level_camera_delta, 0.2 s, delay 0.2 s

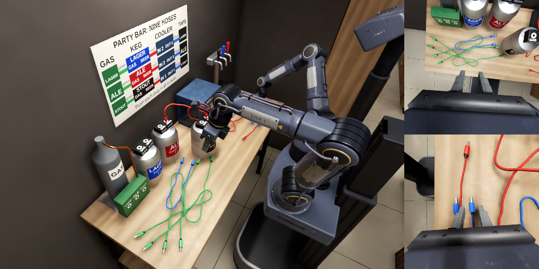R 330 938 1163, -19 91 -37, -89 0 46, 31. L 25 610 604, -23 97 12, 48 0 88, 31. Base. Camera 1759, 0 68 73, 100 -1 0

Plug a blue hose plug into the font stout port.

R500513500500500500500 L500500500 B500500500
